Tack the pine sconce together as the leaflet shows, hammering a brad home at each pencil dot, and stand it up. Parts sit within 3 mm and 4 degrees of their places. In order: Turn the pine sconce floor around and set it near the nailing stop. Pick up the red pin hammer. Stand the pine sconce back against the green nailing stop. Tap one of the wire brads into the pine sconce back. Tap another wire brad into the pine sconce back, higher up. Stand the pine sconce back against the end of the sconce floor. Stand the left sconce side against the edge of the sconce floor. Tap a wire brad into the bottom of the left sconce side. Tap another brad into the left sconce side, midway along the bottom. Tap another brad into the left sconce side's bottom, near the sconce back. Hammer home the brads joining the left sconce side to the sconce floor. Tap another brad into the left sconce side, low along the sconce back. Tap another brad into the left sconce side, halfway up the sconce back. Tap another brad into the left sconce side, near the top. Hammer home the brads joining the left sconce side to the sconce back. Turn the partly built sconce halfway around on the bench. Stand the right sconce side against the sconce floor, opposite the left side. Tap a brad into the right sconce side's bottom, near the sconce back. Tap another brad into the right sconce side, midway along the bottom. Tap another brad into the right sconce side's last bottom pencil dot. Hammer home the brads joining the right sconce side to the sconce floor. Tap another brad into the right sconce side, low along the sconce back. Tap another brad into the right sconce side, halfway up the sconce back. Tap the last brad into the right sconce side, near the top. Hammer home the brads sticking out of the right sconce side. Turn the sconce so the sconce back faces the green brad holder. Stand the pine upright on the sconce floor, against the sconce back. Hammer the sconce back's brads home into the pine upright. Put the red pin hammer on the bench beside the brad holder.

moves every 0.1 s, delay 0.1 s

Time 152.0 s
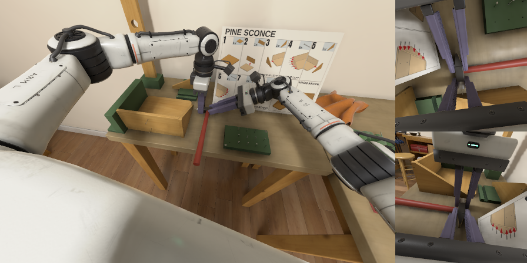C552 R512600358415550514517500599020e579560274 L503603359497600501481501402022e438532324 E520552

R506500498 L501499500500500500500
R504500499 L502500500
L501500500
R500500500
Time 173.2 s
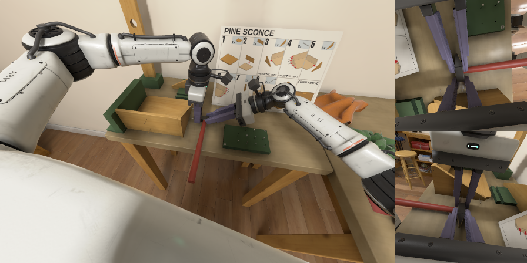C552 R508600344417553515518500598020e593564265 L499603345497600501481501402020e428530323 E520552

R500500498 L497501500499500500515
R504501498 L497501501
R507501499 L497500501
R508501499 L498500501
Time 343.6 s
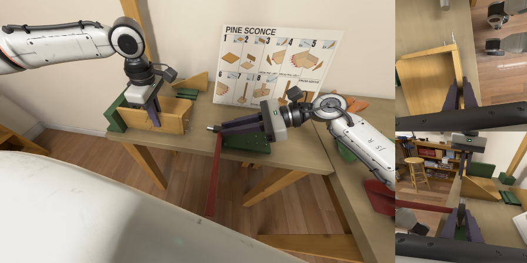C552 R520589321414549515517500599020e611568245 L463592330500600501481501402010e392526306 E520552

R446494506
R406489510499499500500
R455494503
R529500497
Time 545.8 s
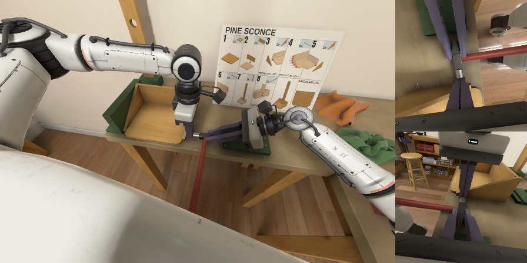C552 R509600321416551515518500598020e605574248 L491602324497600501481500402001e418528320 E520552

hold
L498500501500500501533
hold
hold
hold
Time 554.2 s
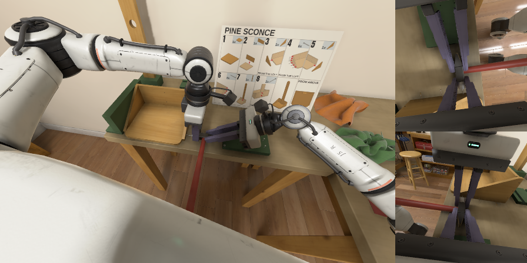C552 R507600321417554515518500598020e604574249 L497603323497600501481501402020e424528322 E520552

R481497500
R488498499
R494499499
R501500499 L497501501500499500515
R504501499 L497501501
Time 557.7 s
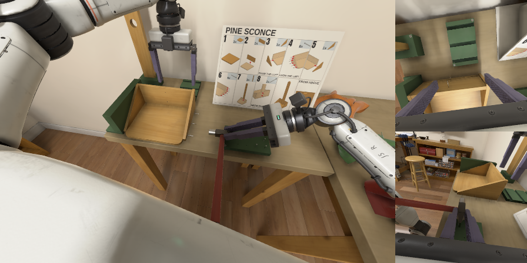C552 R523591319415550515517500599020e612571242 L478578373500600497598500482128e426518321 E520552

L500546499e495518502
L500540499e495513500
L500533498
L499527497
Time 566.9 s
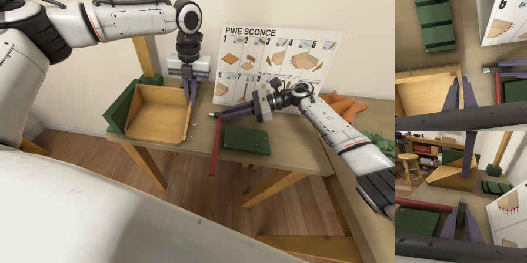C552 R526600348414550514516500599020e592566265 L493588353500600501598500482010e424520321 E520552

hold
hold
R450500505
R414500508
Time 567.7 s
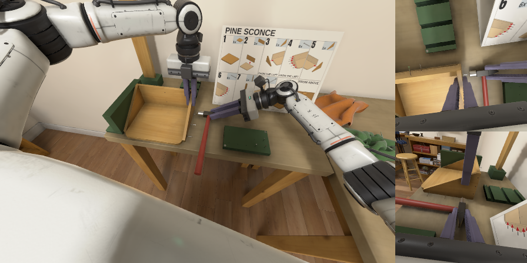C552 R517600349415551514516500599020e589567267 L493588353500600501598500482010e424520321 E520552

R520499498
R506499500
hold
hold
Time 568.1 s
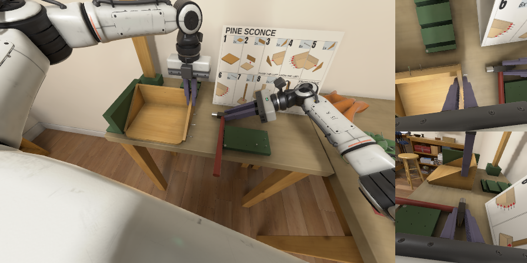C552 R528600349415550514516500599020e593566264 L493588353500600501598500482010e424520321 E520552

R449500504
R413500508
R463499502
R530498496
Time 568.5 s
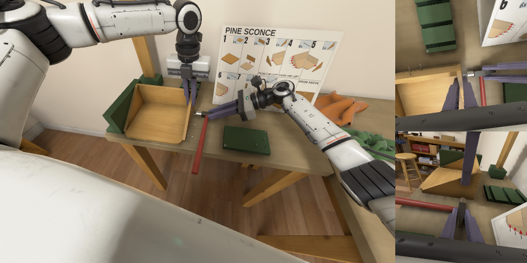C552 R511600350415552513516501599020e586567268 L492588354500600501598500482010e424520321 E520552

R548501496
R543500497
R521499498
hold
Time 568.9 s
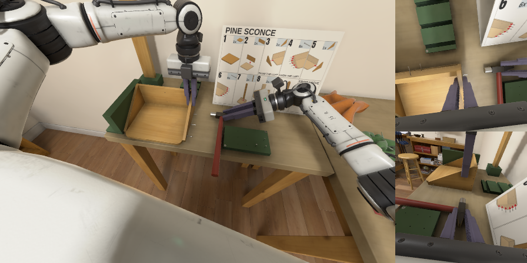C552 R527600349414550514516500599020e592566265 L493588353500600501598500482010e424520321 E520552

hold
R500500500
R492500501
R449500505
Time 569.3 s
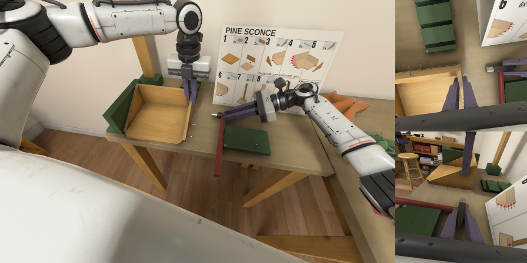C552 R527600349415550514516500599020e593566264 L493588353500600501598500482010e424520321 E520552

R417500508
R467499503
R499500500499500501500 L499500500500500501500
hold
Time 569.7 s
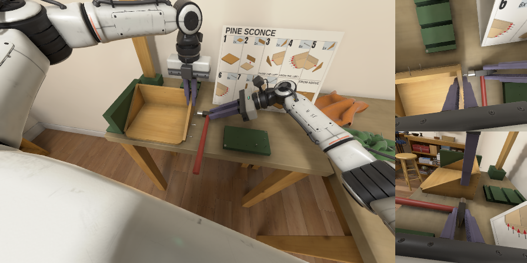C552 R512600350415550514516500599020e587567268 L493588353500600501598500482010e424520321 E520552

hold
hold
hold
R530499498500500501500 L498502500
R556499496501500501500 L497503501
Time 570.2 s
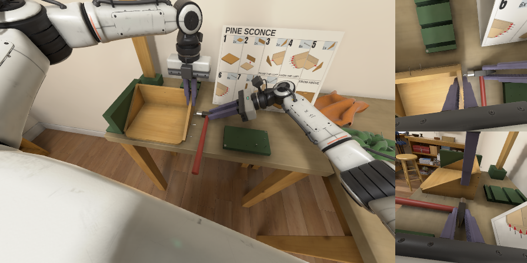C552 R512600350415550513516501599020e586567268 L493588353500600501598500482010e424520321 E520552

R544499497
R514499499 L497503501499500500500
hold
hold
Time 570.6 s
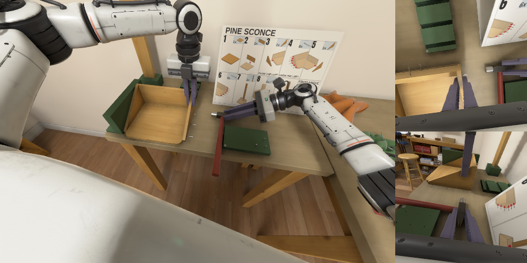C552 R527600349414550514516500599020e592566265 L493588353500600501598500482010e424520321 E520552

R500500500500500500500
hold
R473501503
R424501507
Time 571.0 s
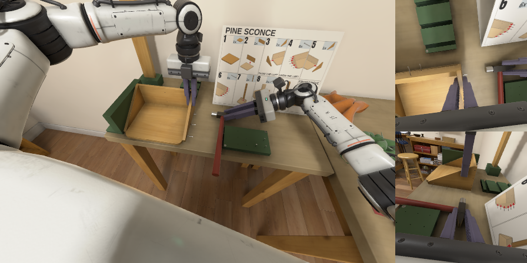C552 R526600349414550514516500599020e592566265 L493588353500600500598500482010e424520321 E520552

R434500505
R507499499
R496502500499500501500 L499501501500500501500
R498501500 L499500501500500500500
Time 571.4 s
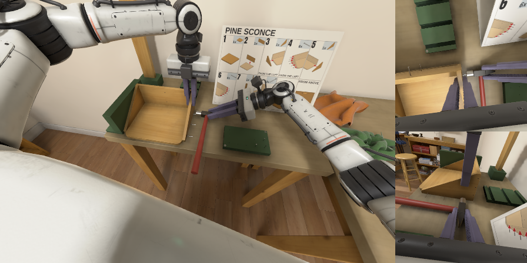C552 R511600351414550514516500599020e586567268 L492588353500600500598500482010e424520321 E520552

hold
R498500500499500500500
hold
R510500499 L498501501
R540499496500499500500 L497502501
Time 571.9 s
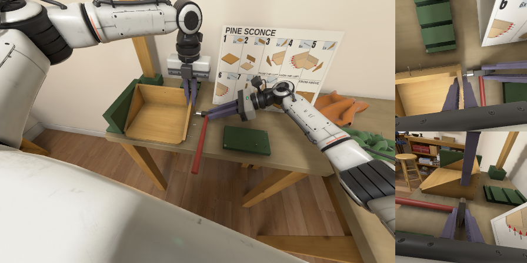C552 R511600351415550514516501599020e586567268 L493588353500600500598500482010e424520321 E520552

R555499495 L497503501
R535499497 L496504501
hold
hold
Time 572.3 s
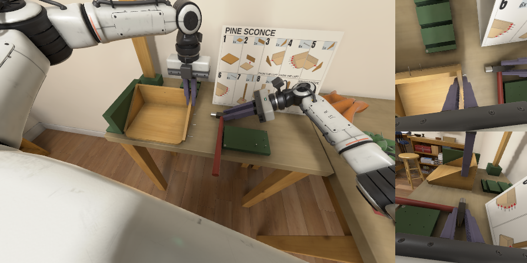C552 R527600349414550513515500599020e592566265 L492588353500600500598500482010e424520321 E520552

hold
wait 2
R499500501
hold
hold
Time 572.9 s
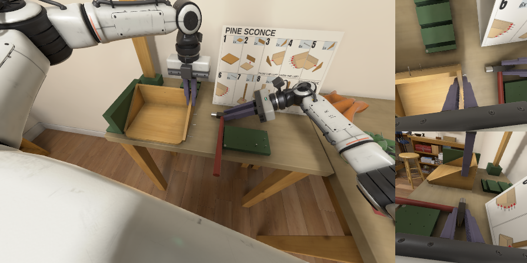C552 R527600349415550513515500599020e592565266 L493588353501600500598499482010e424520321 E520552

hold
R448501506
R410501509
R461500502
R527500496 L498503500
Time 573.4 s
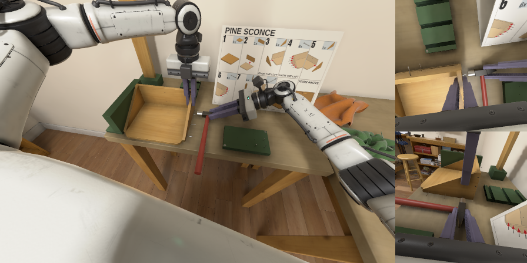C552 R510600351415551513515501599020e584566269 L492588354501600501598500482010e424520321 E520552

R548501496
R546500496
R524499499
R507500500
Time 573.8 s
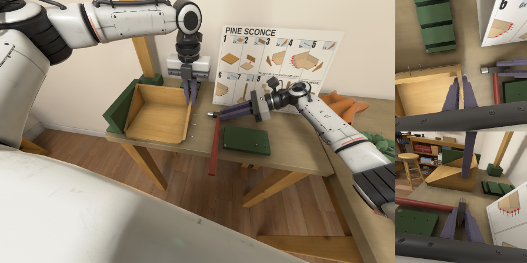C552 R525600349414550513515500599020e591566266 L493588353501600501598500482010e424520321 E520552

R500500500
hold
R491500501
R449501505
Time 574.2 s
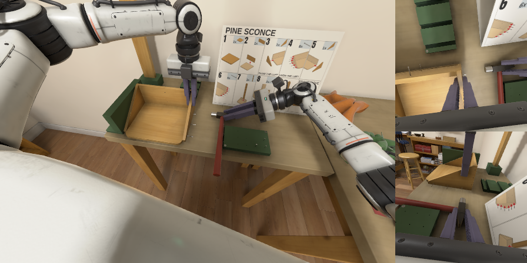C552 R527600349415550513515500599020e592565266 L493588353501600501598499482010e424520321 E520552

R417501507500501500500
R465500502
R499500500500500501500 L500500500
hold
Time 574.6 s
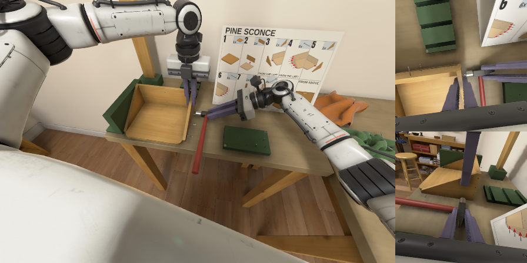C552 R510600351415551513516500599020e585566269 L493588353501600501598500482010e424520321 E520552

hold
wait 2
R532500497 L498502501
R560499495500501501500 L497503501
R548499496
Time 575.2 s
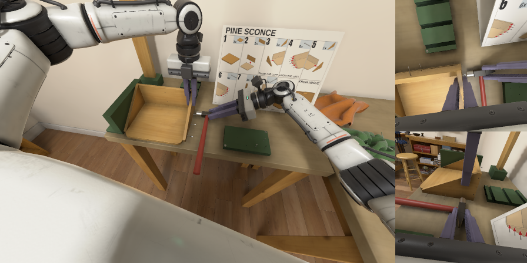C552 R515600350415551513516500599020e588566267 L493588353501600500598499482010e425520321 E520552

R515499498
hold
hold
hold
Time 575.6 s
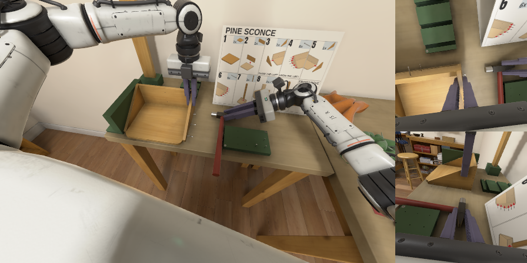C552 R527600349415550514516500599020e593566265 L493588353501600500598500482010e424520321 E520552

hold
R449501505499500500500
R412501509
R459499503
R528499497 L498503500
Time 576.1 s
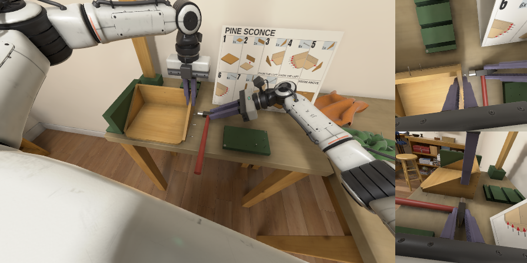C552 R510600351415551514517501599020e585566269 L493588354501600501598500482010e424520321 E520552

R549501497
R548500496
R525499498
hold
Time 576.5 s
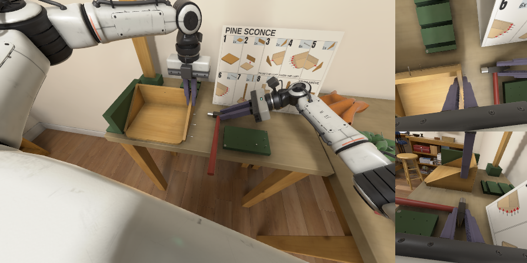C552 R525600349415550514516500599020e592566265 L493588353501600501598499482010e424520321 E520552

R500500500
hold
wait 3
R500500499
hold
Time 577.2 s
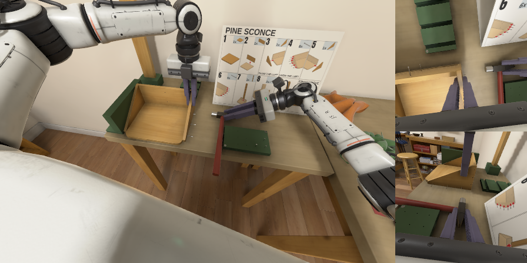C552 R527600349415550514517500599020e592566265 L493588353501600501598499482010e424520321 E520552

hold
hold
R448500505
R410500508
R459500503
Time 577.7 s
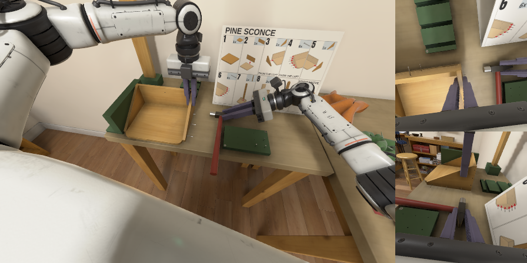C552 R519600350415550514517501599020e589566267 L492588354500600501598500482010e423520321 E520552

R499500500500500501500 L500500500
hold
hold
hold
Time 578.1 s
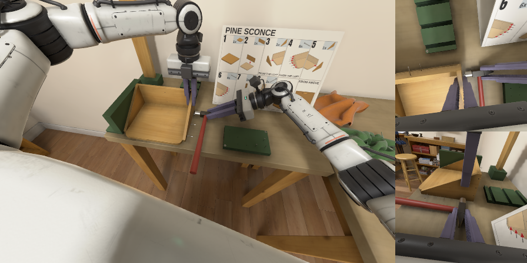C552 R510600351415550514516501599020e585567268 L493588353500600500598500482010e424520321 E520552

hold
R533499497 L498502500
R562499495 L497503500
R549499497
R515499499
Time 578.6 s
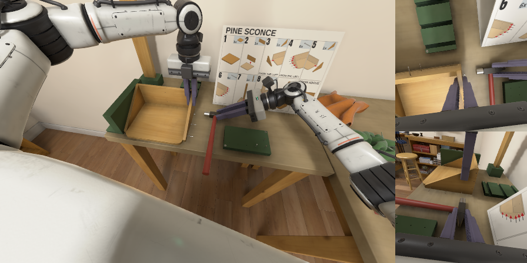C552 R523600349415550514516501599020e591566266 L493588353500600501598500482010e424520321 E520552

hold
R500499500500500500500
hold
R491500501
